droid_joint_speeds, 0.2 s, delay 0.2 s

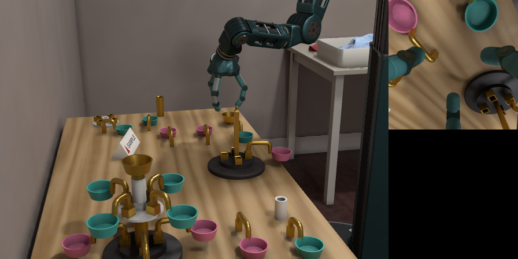R joints -43 17 85 -40 -100 -96, 417 216 136, -1 0 -100, -66 75 0, 72, tips 0 -45 152, 38 22 152, -38 22 152. Torso joints 812. Base. Camera 266 1739 598, 15 -93 -34, -99 -15 -2

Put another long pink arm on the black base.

[0.38, 0.09, -0.08, 0.08, 0.24, -0.25, 0.51, 0.000, 0.000, 0.000, 0.000, 0.000, 0.000, 0.000, 0.000, 0.000, 0.000, 0.000, 0.000, 0.00]
